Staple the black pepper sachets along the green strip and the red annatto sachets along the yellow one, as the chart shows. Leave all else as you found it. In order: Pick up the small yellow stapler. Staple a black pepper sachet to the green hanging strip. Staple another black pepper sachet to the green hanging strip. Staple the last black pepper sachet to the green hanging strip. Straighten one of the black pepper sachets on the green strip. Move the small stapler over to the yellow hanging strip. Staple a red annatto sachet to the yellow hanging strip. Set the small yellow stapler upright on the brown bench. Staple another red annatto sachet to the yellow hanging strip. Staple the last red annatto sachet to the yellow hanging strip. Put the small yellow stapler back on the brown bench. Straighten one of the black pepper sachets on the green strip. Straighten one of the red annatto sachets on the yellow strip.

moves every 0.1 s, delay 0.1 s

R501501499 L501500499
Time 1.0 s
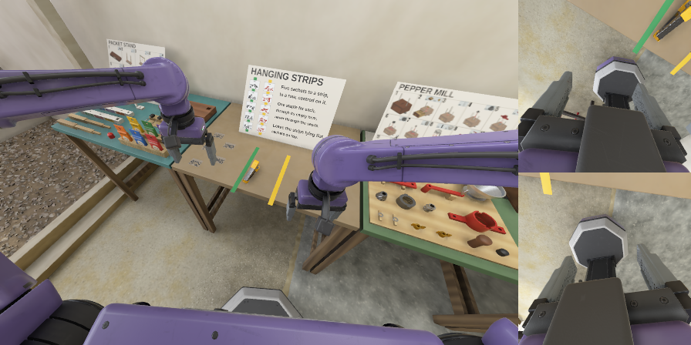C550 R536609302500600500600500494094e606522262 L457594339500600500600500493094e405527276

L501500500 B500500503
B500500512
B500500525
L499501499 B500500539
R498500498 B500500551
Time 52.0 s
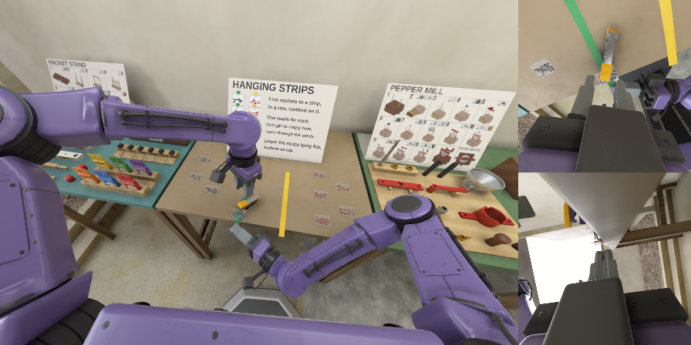C550 R481638307423500564500600500002e592597296 L490613326495600496567500426032e419534296

hold
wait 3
L501501500
L498510498499500500500
L484557485e489521510
L473592473e484534515
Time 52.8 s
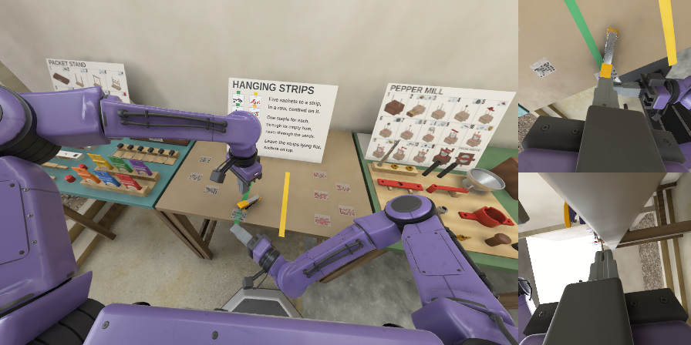C550 R481638307424500564500600500002e592597296 L490614326495600495567500426000e419535297

L489545485e494516508
L514467505e510488495
L516430508e506474485
L503443499e494479482
L491471491e486489486
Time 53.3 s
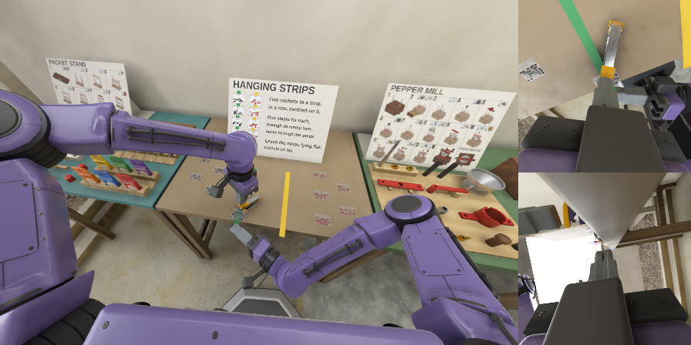C550 R481638307424500564500600500002e592597296 L489618324495600495567500426000e417535296

hold
hold
hold
L501499499
hold
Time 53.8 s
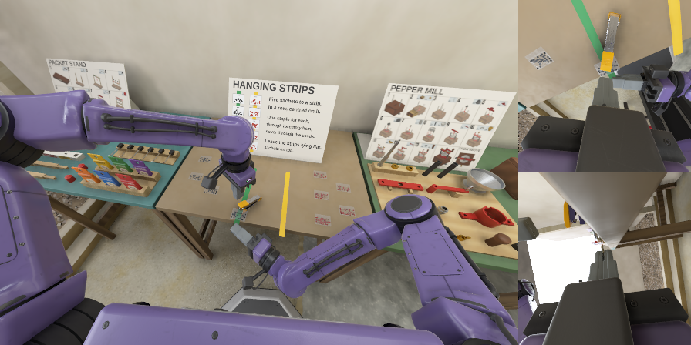C550 R481638307424500564500600500002e592597296 L486613322495600495567500426000e414534294

L499500499500500500540
L497504498500500500540
L496509496500500500536
L493514493
L491517492
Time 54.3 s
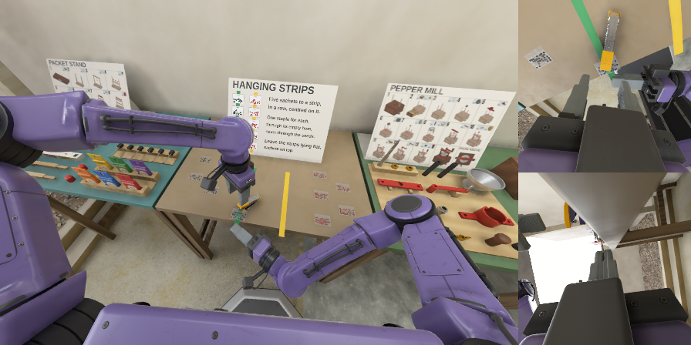C550 R481638307423500564500600500002e592597296 L485615321495600495567500426045e414535294

L490519491
L490520491501500500500
L493523493
L495525495e497511506
L497526497
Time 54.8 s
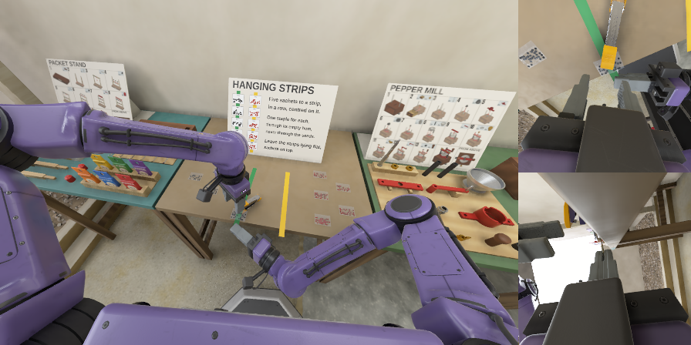C550 R481638307423500564500600500002e592597296 L482622318495600496567500426045e411537295

L498524499
L499517499
hold
hold
hold
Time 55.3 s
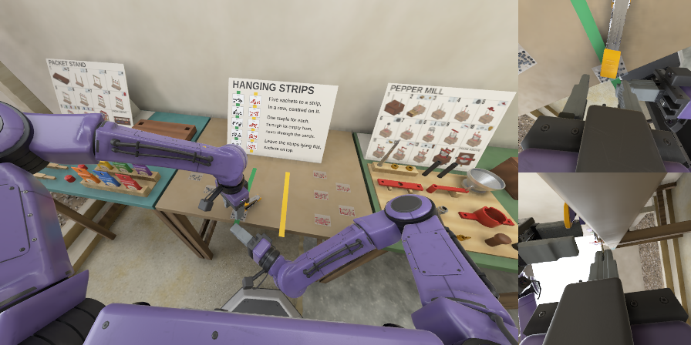C550 R481638307423500564500600500002e592597296 L482629317495600496567500426045e411540297

hold
L503496503
L506490506
L511480511
L516472516
L519465519e517490501
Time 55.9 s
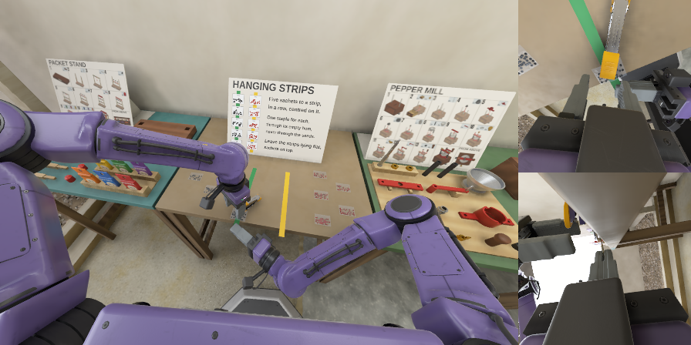C550 R481638307424500564500600500002e592597296 L483626319495600496567500426045e414538297

L521463520e518491501
L518468517e516493501
L514476513499500500500
L508485508
hold
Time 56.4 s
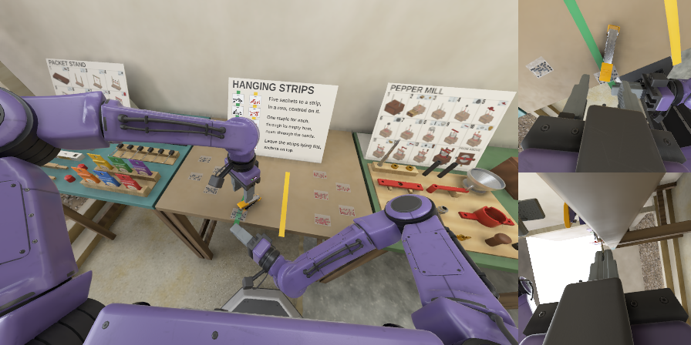C550 R481637307424500564500600499002e592597296 L490614326495600495567500426045e419535297

hold
L500499500500500500460
L500500500501500500460
L500500500501500500472
hold
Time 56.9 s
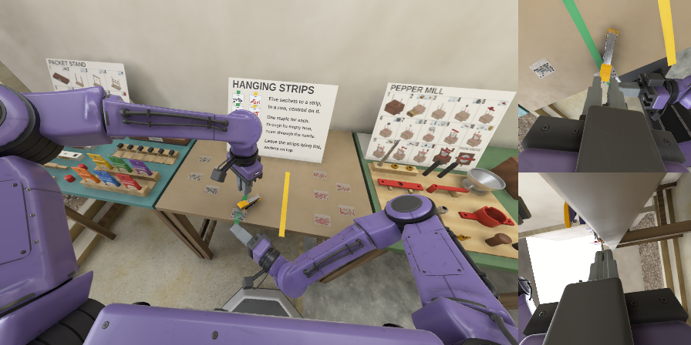C550 R481637307423500564500600500002e592597296 L491613326495600495567500426000e420535297

hold
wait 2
L497509497
L482558483500499501500e488520509
L471597470e483535516
L489548484499500500500e493517509
